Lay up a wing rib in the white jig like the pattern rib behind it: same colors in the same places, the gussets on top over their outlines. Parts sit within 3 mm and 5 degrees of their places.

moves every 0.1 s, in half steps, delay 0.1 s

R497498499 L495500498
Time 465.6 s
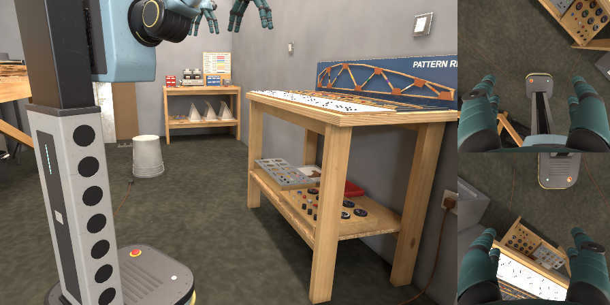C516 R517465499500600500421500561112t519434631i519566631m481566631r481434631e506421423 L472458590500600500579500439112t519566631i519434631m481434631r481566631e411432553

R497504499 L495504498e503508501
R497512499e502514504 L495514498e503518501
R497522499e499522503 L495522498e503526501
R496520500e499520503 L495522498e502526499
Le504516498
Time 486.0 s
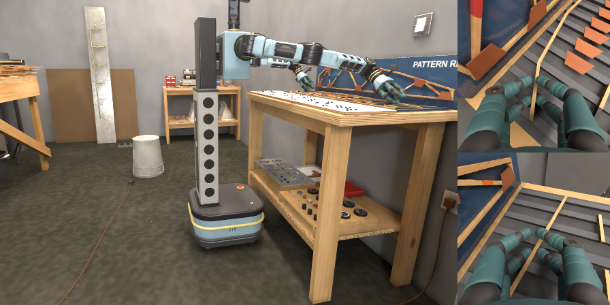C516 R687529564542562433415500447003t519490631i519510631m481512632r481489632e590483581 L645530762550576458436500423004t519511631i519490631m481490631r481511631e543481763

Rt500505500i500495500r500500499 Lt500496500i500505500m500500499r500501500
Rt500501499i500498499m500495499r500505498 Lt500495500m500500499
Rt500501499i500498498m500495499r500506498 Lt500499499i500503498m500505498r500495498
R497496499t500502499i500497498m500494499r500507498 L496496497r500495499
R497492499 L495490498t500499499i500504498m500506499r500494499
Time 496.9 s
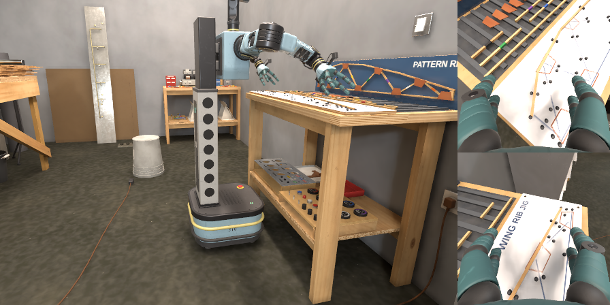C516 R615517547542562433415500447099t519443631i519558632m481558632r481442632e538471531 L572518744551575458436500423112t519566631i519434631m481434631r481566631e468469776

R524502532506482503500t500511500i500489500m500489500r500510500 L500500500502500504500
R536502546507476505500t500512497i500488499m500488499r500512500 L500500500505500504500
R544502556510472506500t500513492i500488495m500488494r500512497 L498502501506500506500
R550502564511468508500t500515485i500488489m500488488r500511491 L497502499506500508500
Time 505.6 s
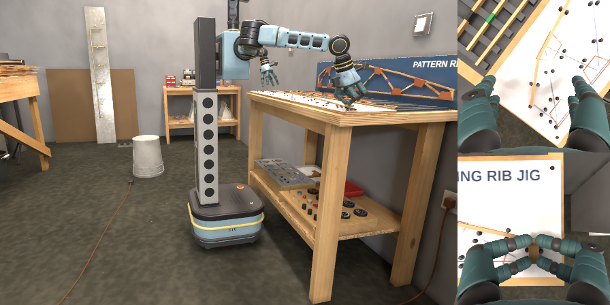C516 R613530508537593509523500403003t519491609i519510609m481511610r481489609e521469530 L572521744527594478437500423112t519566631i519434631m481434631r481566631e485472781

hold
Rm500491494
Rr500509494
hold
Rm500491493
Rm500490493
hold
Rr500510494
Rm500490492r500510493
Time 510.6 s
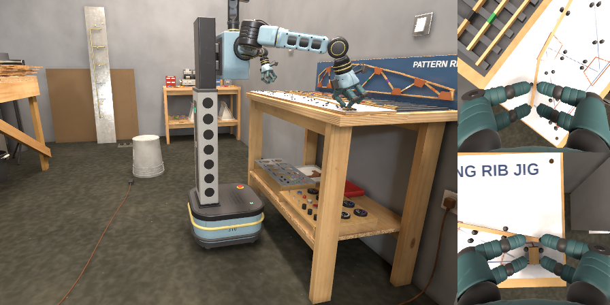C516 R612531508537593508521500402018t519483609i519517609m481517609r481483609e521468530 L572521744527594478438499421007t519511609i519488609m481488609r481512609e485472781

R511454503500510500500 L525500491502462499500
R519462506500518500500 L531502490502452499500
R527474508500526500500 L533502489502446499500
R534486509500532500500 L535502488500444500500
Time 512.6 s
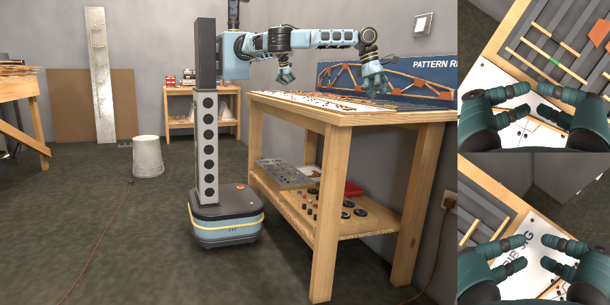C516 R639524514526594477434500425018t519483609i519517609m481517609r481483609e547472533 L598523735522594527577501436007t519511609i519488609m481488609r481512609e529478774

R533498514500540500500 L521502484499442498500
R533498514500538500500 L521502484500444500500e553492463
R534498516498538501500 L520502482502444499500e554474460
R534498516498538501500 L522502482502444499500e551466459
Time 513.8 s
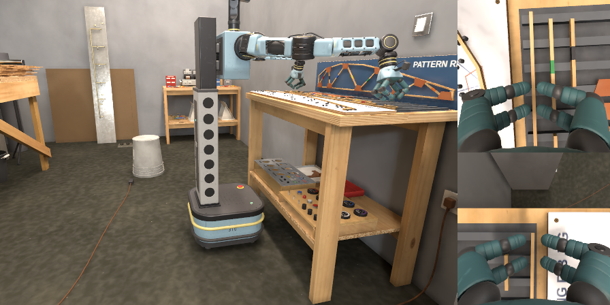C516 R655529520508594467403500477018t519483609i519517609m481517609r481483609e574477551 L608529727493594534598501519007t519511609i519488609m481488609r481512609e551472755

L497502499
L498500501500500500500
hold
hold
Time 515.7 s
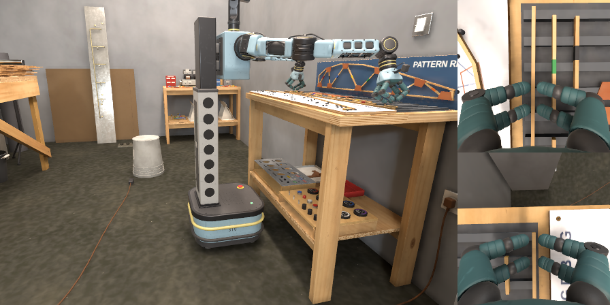C516 R655531520508594467402500478011t519487609i519513609m481513609r481487609e575478552 L608531727492594534598500522007t519511609i519488609m481488609r481512609e551473755

R495510503t500504499i500496498m500496498r500504498 L496510500
R496508502i500497499m500497499r500503499 L496510500
R497504504
Rt500499501i500501502m500501502r500499502 L498504501
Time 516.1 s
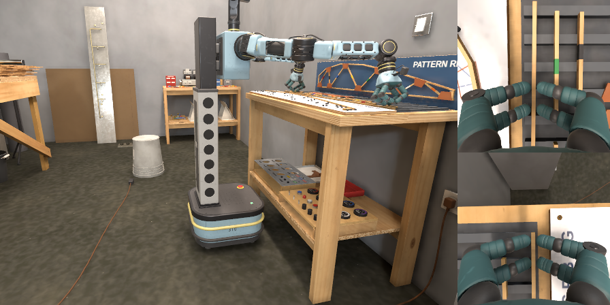C516 R655533520508594467402500478005t519489608i519510607m481511607r481489607e574479551 L608533727493594534597500522007t519511609i519488609m481488609r481512609e551474755

Ri500502502
R496498502
hold
hold
Rt500505500i500495500m500495500r500505500 L496500502t500495500i500505500m500505500r500495500
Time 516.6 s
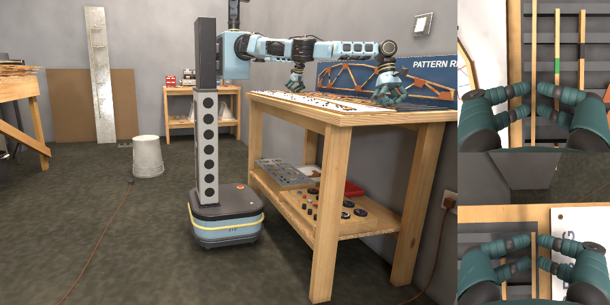C516 R655534521508594467402500478007t519488609i519511609m481511609r481489609e574479551 L608534727493594534597500522007t519511609i519488609m481488609r481512609e551474755

R496500502 L496502502
Rm500495500r500505500 Lt500495500i500505500m500505500r500495500
R496500502t500503500 L498502501t500496500i500505500m500505500r500495500
Rt500501499i500497498m500497498r500503498 Lt500498498i500503498m500502498r500498498
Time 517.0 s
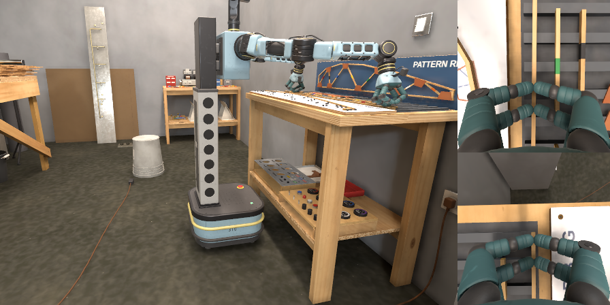C516 R655534521508594467402500478000t519493609i519507609m481507609r481493609e574479551 L608534727493594534597500522000t519506610i519493610m481493609r481507609e551474755

Rt500502498i500496497m500496497r500504497 L498500501m500502498r500498498
R498496501t500501499i500497498m500497498r500503498 L498498501t500497498i500503497m500503498r500497498
R498494501i500498499 Li500503498
R498490501 L496492502
R496486502 L496488502t500498499
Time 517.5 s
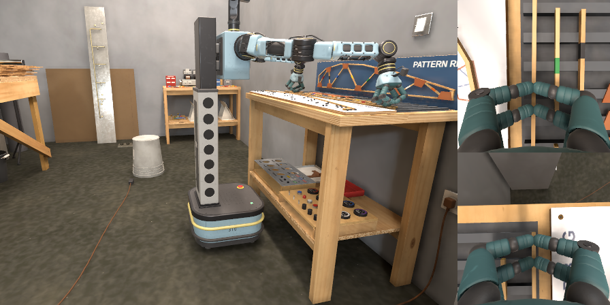C516 R655534520508594467402500478000t519493608i519506608m481507609r481493609e575479552 L608534727493594533597500522000t519505609i519493609m481493609r481507609e551474755

R496480502 L496480502
R496476502 L498478501t500499498i500502498
R496478502 L498478501
R496482502 L498484501
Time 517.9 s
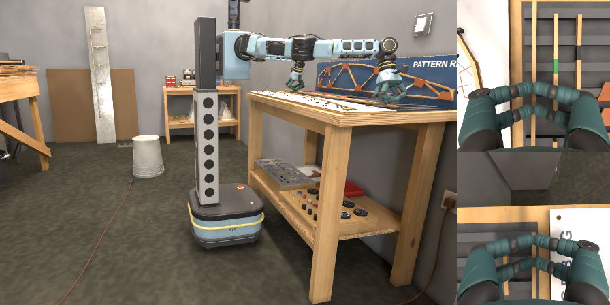C516 R655531520508594467402500478000t519493608i519506609m481507609r481493609e574478551 L608531727493594533597500522000t519506609i519493609m481493609r481507609e551473755

Lt500499499
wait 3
Lt500499499
hold
hold
R487496498 L487496500i500501498
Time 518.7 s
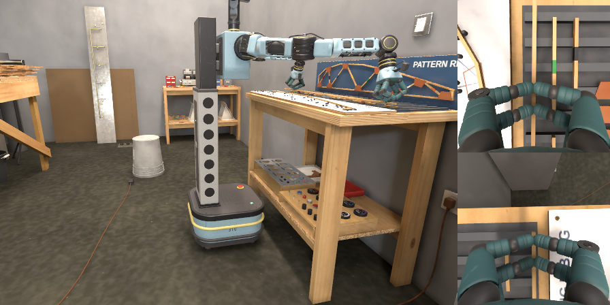C516 R655529520508594467402500478000t519493608i519506609m481507609r481493609e574478551 L608529727493594534597500522000t519506609i519493609m481493609r481507609e551472755

R475492495 L473494496t500499499
R449488489 L447488490i500501499
R425486483501500502500 L424488484e474476528
R402488478 L399488477e465474537
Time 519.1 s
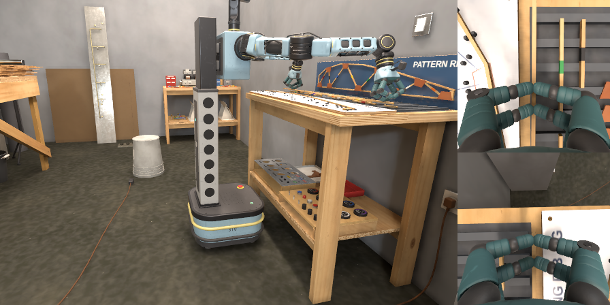C516 R650528519508594466403500478000t519493608i519506609m481507609r481493609e571478548 L603528726493594534598499522000t519506608i519493608m481493609r481507609e550472757

R387490474 L384490474e464470535
R379494474 L374494472e463474533
R375496474 L370498472499498503500e464478530
R375500474501500502500 L369502470
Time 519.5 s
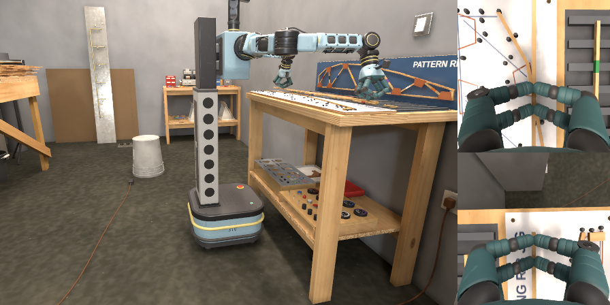C516 R633527515508594466403500477000t519493608i519506609m481507609r481493609e554475536 L585527721494594534598498522000t519506608i519493608m481493609r481507609e543468763

R377502473 L370504469
R384502474e397474480 L378504472
R397502478e408476490 L392504476499498503500
R421502483503500501500e427482496 L418504483i500502499
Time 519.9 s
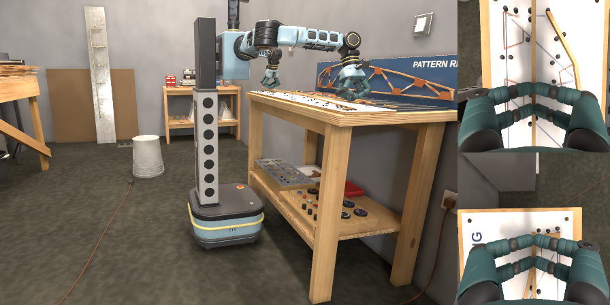C516 R613527510508594466403500477000t519493608i519506609m481507609r481493609e534468530 L564528716494594534597498522000t519506608i519493608m481493609r481507609e538466768

R444502489e452490499 L444502489
Re475496500 L468502495499498503500
R486500499
hold
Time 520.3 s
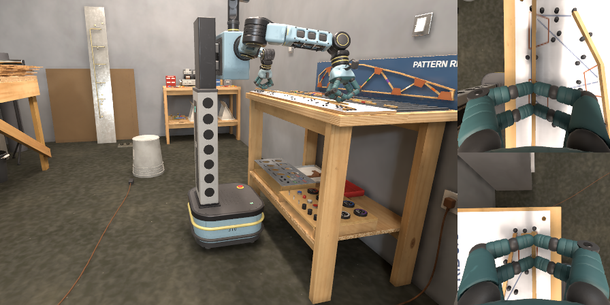C516 R605528508508594467403500477000t519493608i519506609m481507609r481493609e524466530 L555528714493594533597499523000t519506608i519493608m481493609r481507609e537467769

hold
hold
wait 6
R496506502 L496494502
R496514500500498500500 L494492501
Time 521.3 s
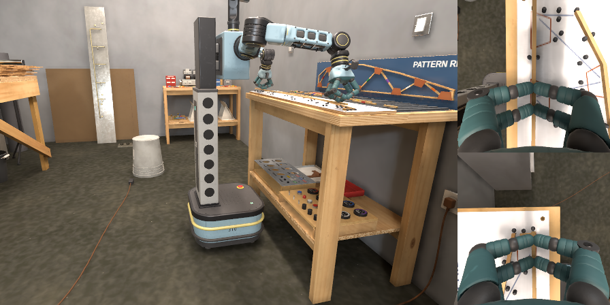C516 R604528508507594467403500477000t519493608i519506609m481507609r481493609e524466530 L555528714492594533597500523000t519506608i519493608m481493609r481507609e537467769

R496518500 L494490501
R496516500 L496492502
R498510501
R499506503 L501498502
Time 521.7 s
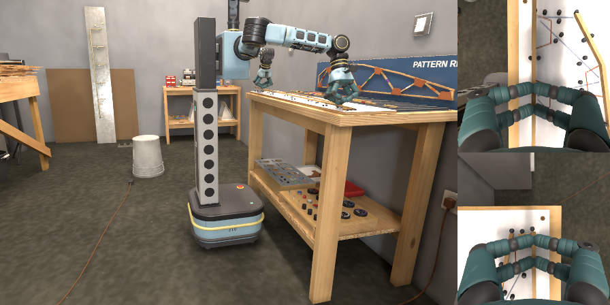C516 R604531508508594467403500477000t519493608i519506609m481507609r481493609e524466530 L554527714492594533597500523000t519506608i519493608m481493609r481507609e537466769

R501502502 L501504502
R501502502 L501508502
R501502502 L500516500
R501504502 L498524501
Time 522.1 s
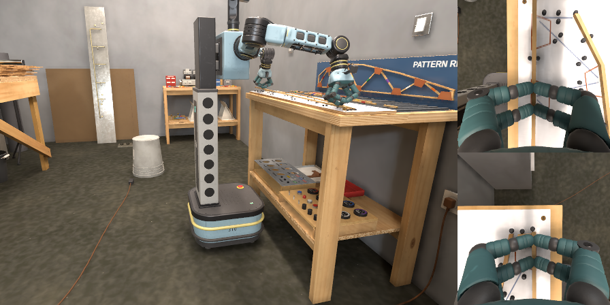C516 R604531508508594467403500476000t519493608i519506609m481507609r481493609e525466530 L555527714492594533597500523000t519506608i519493608m481493609r481507609e537467769

R499506503 L498526501
L498524501
R498508501 L498518501
R498508501 L498512501
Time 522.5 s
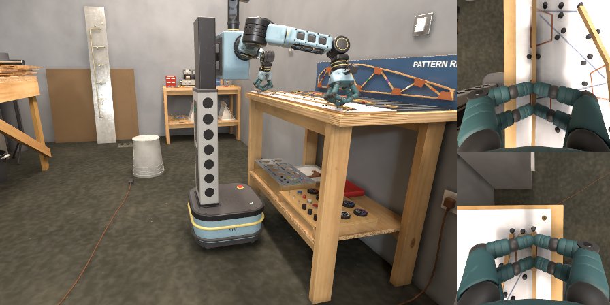C516 R604532508508594467403500477000t519493608i519506609m481507609r481493609e525466530 L555531714492594533597500523000t519506608i519493608m481493609r481507609e538468768

R498508501
hold
hold
R498502501 L497496499
R498496501i500499499 L498490501
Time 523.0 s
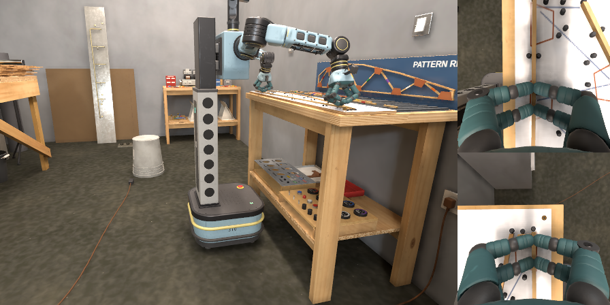C516 R604532508508594467403500477000t519493608i519506609m481507608r481493608e525466530 L555533714492594533597500523000t519506608i519493608m481493609r481507609e538469768

R498488501 L499482498
R500480500 L499476498
R497476499 L499478498
R498480501 L498484501
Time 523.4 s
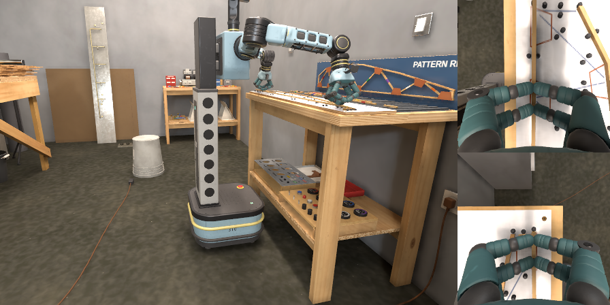C516 R605530508508594467403500476000t519493608i519507609m481507609r481493609e525466530 L555530714492594533597500523000t519506608i519493608m481493609r481507609e537468768

R498488501i500498499 L498490501
hold
L498498501
hold
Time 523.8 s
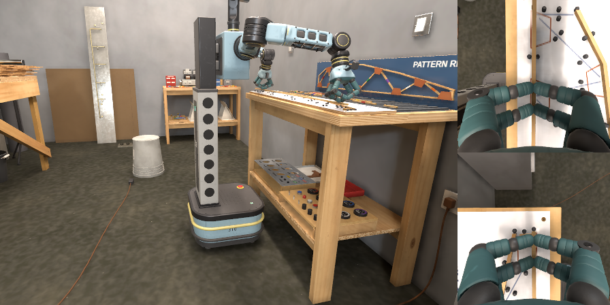C516 R605528508508594467403500476000t519493608i519507609m481507609r481493609e524466530 L555528714492594533597500523000t519506608i519493608m481493609r481507609e537467768

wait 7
R489504501 L492496502
R482510500 L488492504
R482516500 L488490504e496486500
R489516501499498498500 L492492502e496482502
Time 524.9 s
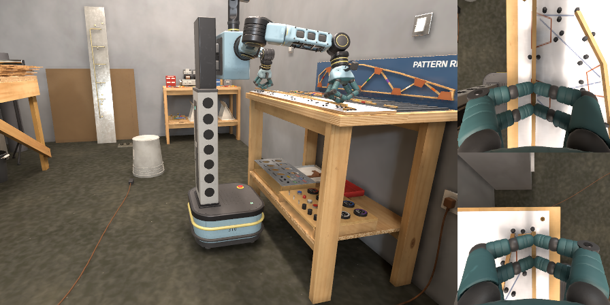C516 R604529508508594467403500477000t519493608i519507609m481507609r481493609e523466530 L554528714492594533597500523000t519506608i519493608m481493609r481507609e537467769

R496512500 Le502480495
hold
R501500502500500500500 L499500503
R502498504 L501500502
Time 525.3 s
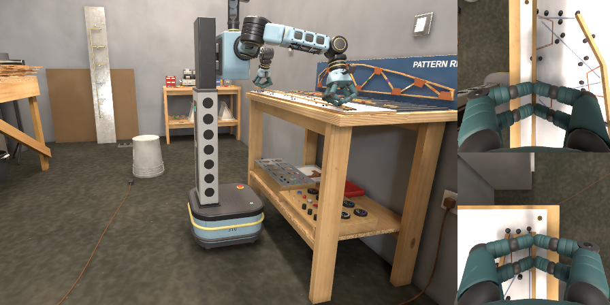C516 R603532508508594467403500476000t519493608i519507609m481507609r481493609e523466530 L553527714492594533597500523000t519506608i519493608m481493609r481507609e537464768

R505498504 L502500504
R506498503
R506498503 L504502503
R505498502 L501508502
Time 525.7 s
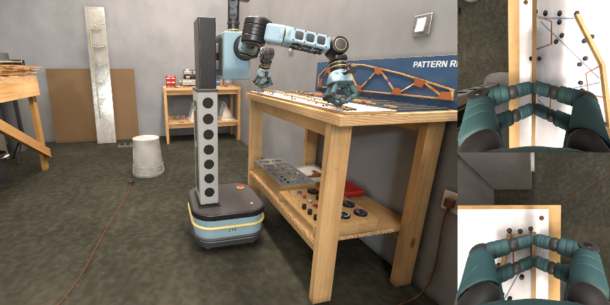C516 R603532508508594467403500476000t519493608i519507609m481507609r481493609e524466530 L554527714492594533597500523000t519506608i519493608m481493609r481507609e537464769

L501516502
R499500503 L498524501i500501499
R499502503 L498526501500500500500
R498504501 L498524501
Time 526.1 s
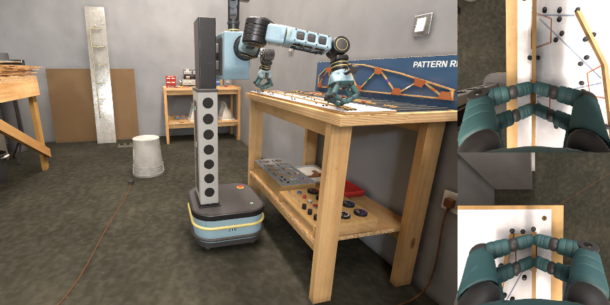C516 R604532508508594467403500476000t519493608i519507609m481507609r481493609e524466530 L555529714492594533597500523000t519506608i519493608m481493609r481507609e537465768

R498504501i500498499 L498518501
L498512501e501498502
R496502502
hold
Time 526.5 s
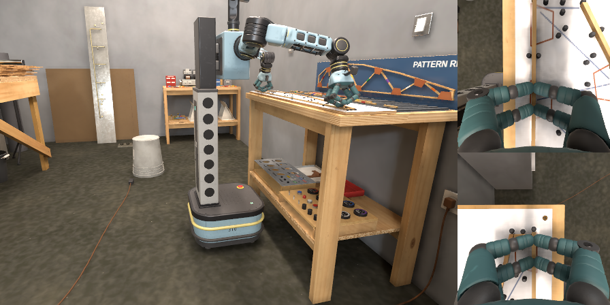C516 R604533508508594467403500476000t519493608i519506609m481507609r481493609e525466530 L555533714492594533597500524000t519506608i519493608m481493609r481507609e538467768

Li500502499
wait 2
R498496501t500500499i500499499m500498499r500502499 Lt500501500i500501499m500502498r500498498
Rt500498500i500502499m500501499r500499499 L496498502t500503500i500498500m500499499r500501499
R498490501t500495501i500505500m500504500r500496500 L496494502t500506501i500494501m500496500r500504500
R499484503m500505500r500495500 L499486503t500506501i500494501m500495500r500505500
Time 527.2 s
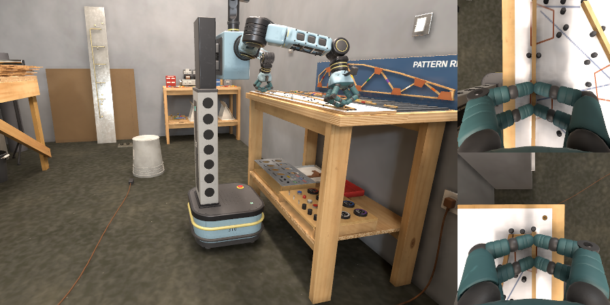C516 R604533508508594467403500476000t519493608i519507609m481507609r481493609e525466530 L555533714492594533597500523000t519507608i519493608m481493609r481507609e538466768

R505476513 L508478507
R515470528 L519472515i500498500
R535472556 L542476528
R552480585 L564482539
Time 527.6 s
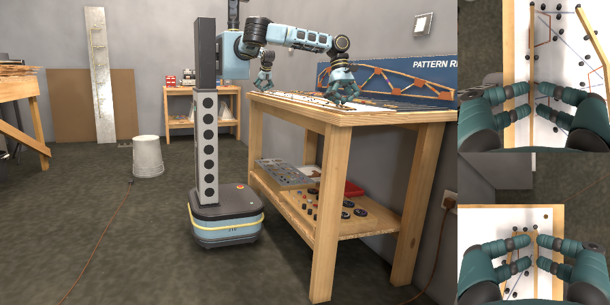C516 R605530510508594467403500476006t519488609i519511609m481511609r481489609e525466530 L556530715492594533597500523010t519513609i519487609m481489609r481511609e537465769

R570488614 L586490551t500499500i500501500
R582494633 L600494560
R590498643 L607498565
R592498646 L611500568
